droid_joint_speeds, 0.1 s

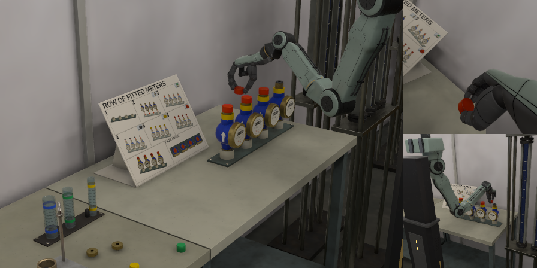R joints 23 16 106 23 -78 -25, 664 -142 181, 21 2 -98, 97 11 21, 31, tips 20 30 148, 32 80 150, 8 79 150, -14 51 68. Torso joints 736. Base. Camera -606 1950 941, 53 -76 -37, -82 -57 0

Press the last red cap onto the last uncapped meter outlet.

[0.39, -0.09, 0.52, 0.13, -0.48, 0.02, 0.86, 0.000, 0.000, 0.000, 0.000, 0.000, 0.000, 0.000, 0.000, 0.000, 0.000, 0.000, 0.000, 0.000, 0.000, 0.000, 0.00]
